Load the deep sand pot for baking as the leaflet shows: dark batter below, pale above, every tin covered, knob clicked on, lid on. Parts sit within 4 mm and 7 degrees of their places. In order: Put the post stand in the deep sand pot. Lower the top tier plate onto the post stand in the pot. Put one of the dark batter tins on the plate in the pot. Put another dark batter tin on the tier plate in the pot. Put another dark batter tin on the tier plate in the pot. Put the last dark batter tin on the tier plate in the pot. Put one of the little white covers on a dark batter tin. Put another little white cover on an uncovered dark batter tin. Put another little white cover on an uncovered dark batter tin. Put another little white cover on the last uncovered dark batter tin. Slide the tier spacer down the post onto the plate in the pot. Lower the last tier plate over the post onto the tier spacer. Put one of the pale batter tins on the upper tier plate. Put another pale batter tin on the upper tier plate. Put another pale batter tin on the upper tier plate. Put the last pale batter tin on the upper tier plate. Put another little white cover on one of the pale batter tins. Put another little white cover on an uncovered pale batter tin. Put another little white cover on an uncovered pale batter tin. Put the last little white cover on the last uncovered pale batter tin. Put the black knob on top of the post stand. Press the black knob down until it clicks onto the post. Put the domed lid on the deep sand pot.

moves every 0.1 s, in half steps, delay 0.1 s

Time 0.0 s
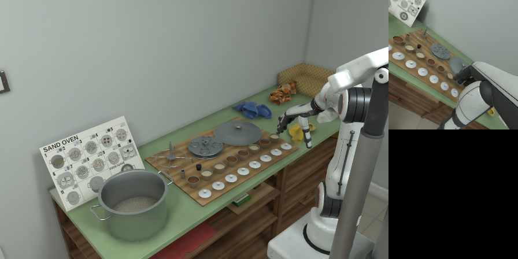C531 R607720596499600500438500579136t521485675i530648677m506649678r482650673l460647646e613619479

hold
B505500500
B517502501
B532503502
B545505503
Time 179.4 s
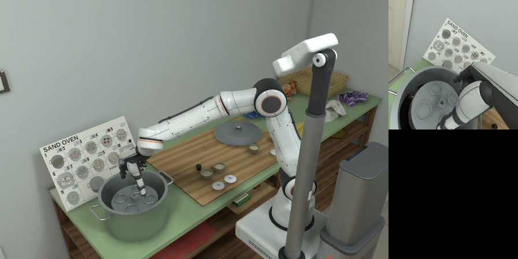C531 R433727530500600498438501578090t522490677i526642679m508561614r486557594l470555585e556625507

Rt500494498m501500493
Rm500501494
R504486502t499511501i499492501
R504462502t500517502i500489502
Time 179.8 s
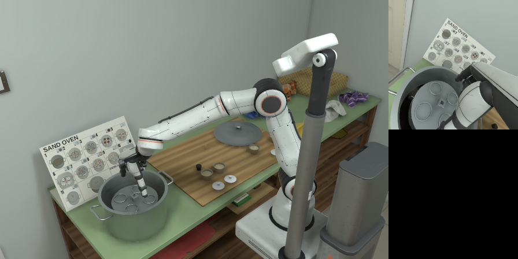C531 R433726530500600498438501578089t521491676i521642678m508562606r486557594l470555585e556625507

R520450517500502500500t500516501i500490501
R552460543500506500500t500513500i500490500
R574478562500510500500t500512500i500489500
R582488568500514500500t500513500i500489500
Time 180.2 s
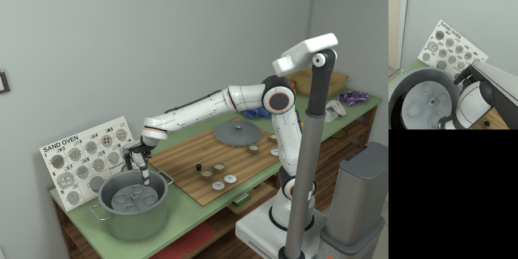C531 R444718539499600498442501582064t522510677i522628678m508562605r486557594l470555585e566622508

R583498569501518498500t500512500i500488500
R583506569501520498500t500509500i500489500
R583514569501520498500t500502500i500490500
R582520568501522498500t500502500i500495500
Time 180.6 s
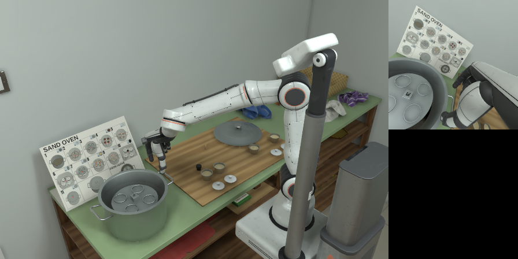C531 R462720554498600498455501589047t522519677i522614678m508562605r486557594l470555585e577620508

R580528567502522496500t499500500i500499500
R578536566502522496500t500508499i500493499m501500498r500500498l501501498
R576544565502522496500t500501500i500498500m501500500r500499500l501500500
R575550563504522497500i499500500m500500501r500500501
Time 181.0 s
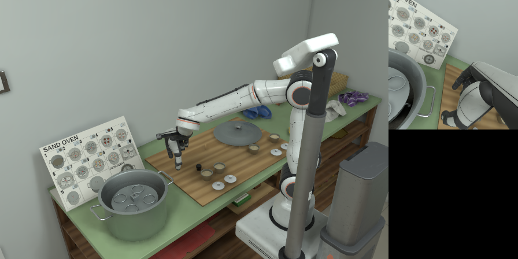C531 R478728568499600498469502595041t522523676i522610678m509562605r486557593l470555584e583620508

R570554560503522499500i500503500r500500501l500500501
R568556556503522499500
R569560557504522497500
R568562556504520497500
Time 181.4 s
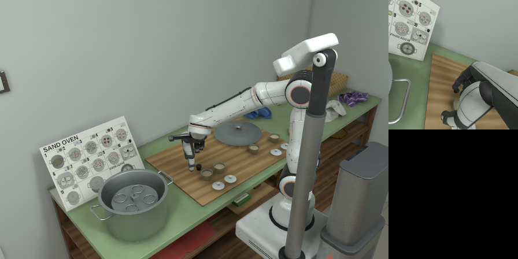C531 R491739579499600499483501599045t522521677i522612678m509562606r486557594l470555584e582620509

R568562556501520498500
R566560555503518499500
R556552548503514499500
R544540537503510499500
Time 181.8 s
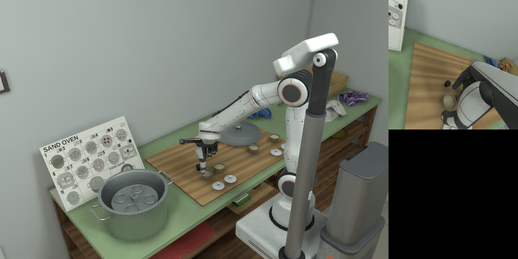C531 R506753592499600498496502600045t522521677i522612678m509562606r486557594l470556584e577620514

R529524522503508499500
hold
hold
hold
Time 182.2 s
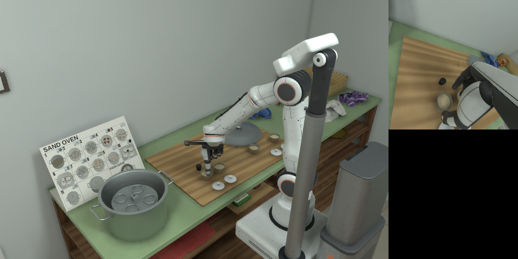C531 R508755594499600499499501600045t522521677i522612678m509562606r486557594l470556584e576621515

hold
R502500501
R499500502
R499500502
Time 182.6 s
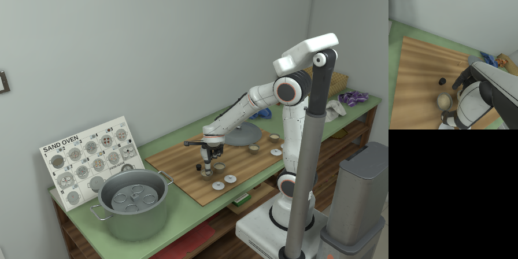C531 R508755594500600500499500600045t522521677i522612678m509562606r486557594l470556584e575621515

hold
hold
R504514497
R503530495501498498500
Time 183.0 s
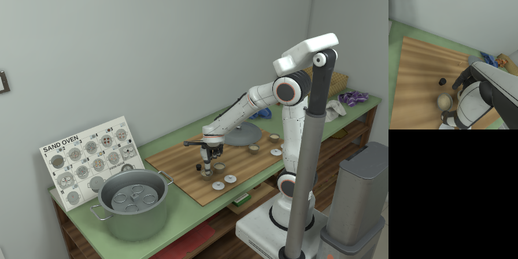C531 R508757594500600500499500600045t522521677i522612678m509562606r486557594l470556584e575621516

R502542496
R501542498
R503534499
R503520499
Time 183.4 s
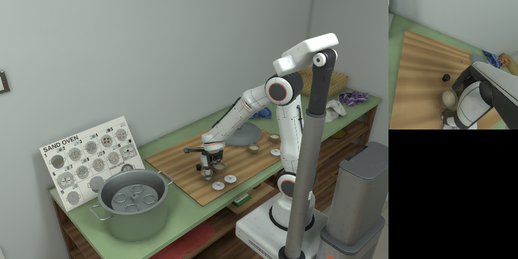C531 R508765593501600500498500600045t522521677i522612678m509562606r486557594l470556584e569622520

R503508499
hold
hold
Rt500505500i500498500
Rt500510500i500492500
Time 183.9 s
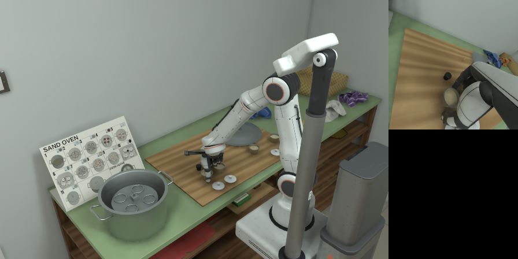C531 R509766593501600500498500600045t522521677i522612678m509562606r486557594l470556584e568623521

Rt500513500i500488500
Rt500512500i500489500
Rt500500499i499500500
Rt500502499i500498499m500500498r500500498l500500499
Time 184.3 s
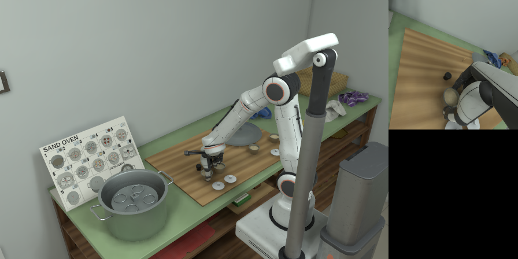C531 R508766593501600500498500600027t522533677i522602678m509562606r486557594l470556584e568623521

Rt501506499i501493499m500499495r500500496l501500496
Rt500509499i501490499r500500496
Rm500500495r500500496l501501496
Rt501511498i501489498m500500495r500500496l501501496
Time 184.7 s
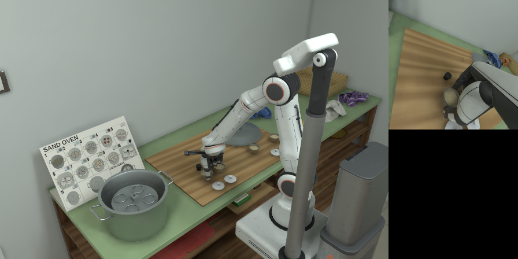C531 R508766593501600500498500600026t521534676i522601678m509561600r486557589l470556580e568623521

Rt501511498r500500496
Rm500500496r500501496l500501497
Rm500500496r500501496l500501497
R500494500m500500496r499501496l500501497
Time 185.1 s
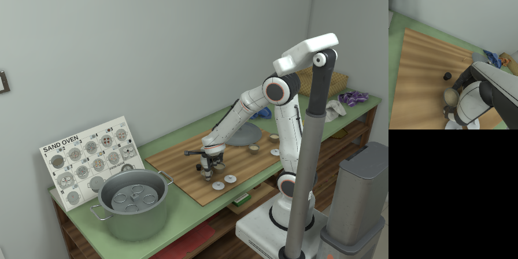C531 R508766593501600500498500600025t521534676i522601678m509561595r486557585l470557576e568623521

R501474498m500501496r499501496l500501497
R497448494
R483426480m500502498r500502498l500501498
R469418465
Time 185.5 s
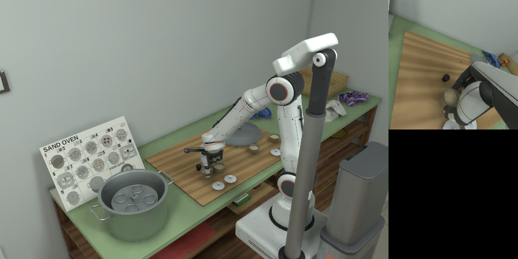C531 R507759592500600500498500600026t521534676i522601678m509562591r486558581l469559573e574621515

R455422449
R444430439m500501499r499502499
R441442432498498499500
R435444430
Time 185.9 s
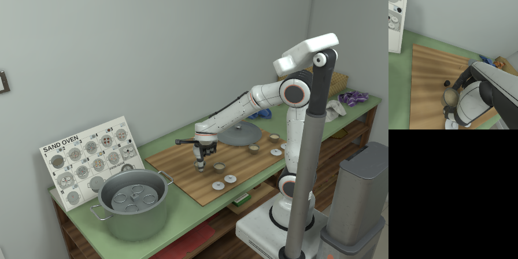C531 R495741579500600501498499600027t521534676i522601678m509564589r485561579l469559572e580620510

R435448430497498501500
R434450429
R435454427496498500500
R433458426
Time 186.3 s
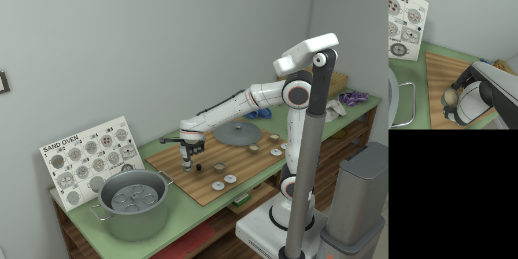C531 R483732566500600502497498600027t521534676i522601678m509564589r485561579l469559572e577620509

R429464424497496501500
R430470422
R430480422
R427486420497498501500
